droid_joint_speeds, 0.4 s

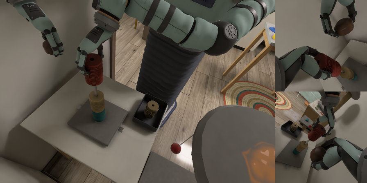R joints 75 32 -36 38 125 -105 -37, 616 -175 378, 0 0 -100, 9 100 0, 45, tips 13 10 104, 18 68 105, 3 67 106. L joints 73 9 -48 69 61 -109 98, 574 -54 364, 0 0 -100, -100 -7 0, 51, tips 13 -7 104, 18 -71 105, 3 -70 105. Torso joints 341. Base. Camera 766 217 672, -54 -28 -79, -62 77 15

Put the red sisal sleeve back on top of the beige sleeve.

[0.00, 0.00, 0.00, 0.00, 0.00, 0.00, 0.00, 0.63, 0.000, 0.000, 0.000, 0.000, 0.000, 0.000, 0.000, 0.000, 0.000, -0.03, 0.00, -0.02, -0.01, -0.04, 0.04, -0.01, 0.56, 0.000, 0.011, 0.003, -0.001, -0.007, 0.002, 0.001, -0.004, 0.003, 0.000, 0.000, 0.000, 0.000]
